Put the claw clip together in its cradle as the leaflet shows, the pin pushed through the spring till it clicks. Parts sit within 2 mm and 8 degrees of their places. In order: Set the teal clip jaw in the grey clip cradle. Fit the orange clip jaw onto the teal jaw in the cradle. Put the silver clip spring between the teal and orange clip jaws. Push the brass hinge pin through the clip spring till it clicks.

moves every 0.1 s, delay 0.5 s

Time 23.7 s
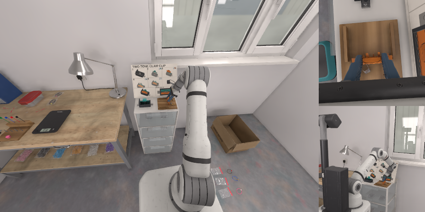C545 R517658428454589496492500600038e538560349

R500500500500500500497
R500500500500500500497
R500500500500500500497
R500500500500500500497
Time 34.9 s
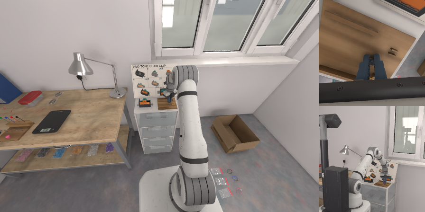C545 R521666428500600500585500553009e527559349

R500492498498494499500
R499485497496487497500
R498486495494478495500
R498493493492471492500
R498498492491468490500
R498499493492467489500
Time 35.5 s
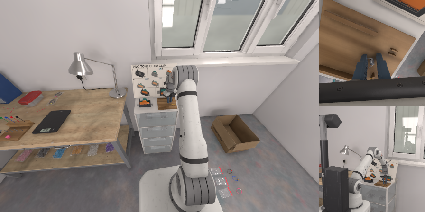C545 R521666428500600500585500553018e527559349

R498500494494467488500
R499500495495466487500
R498500496497466487500
R498499496498467487500
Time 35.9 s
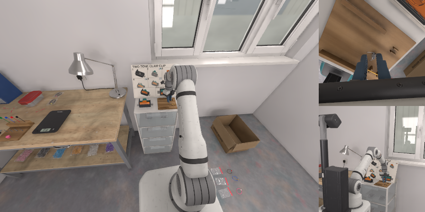C545 R521661426508599493567500574018e524559349

R498499497500467487500
R498499498501467487500
R496499499503468487500
R496498499504470489500
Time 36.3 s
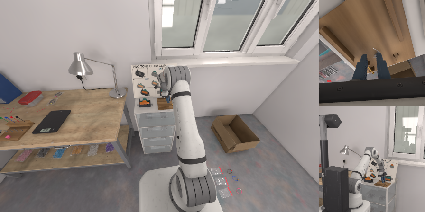C545 R520661424525596492532500595018e518560348

R496499499503478492500
R498500499502487495500
R499500501501494498500
R500500500
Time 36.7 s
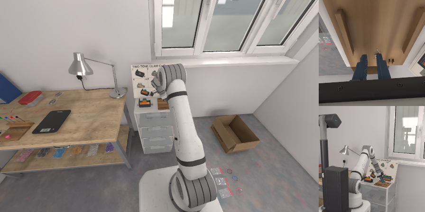C545 R519661423545589509480500598018e512555344

hold
hold
hold
R503503501
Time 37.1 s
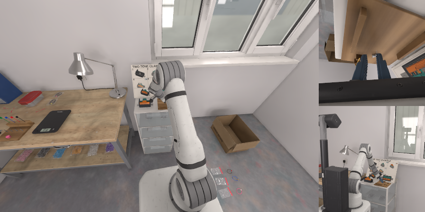C545 R518661423549582528450500587018e509551340

R505507502500499500500
R506509503500498500500
R505509502500497500500
hold
R501502500
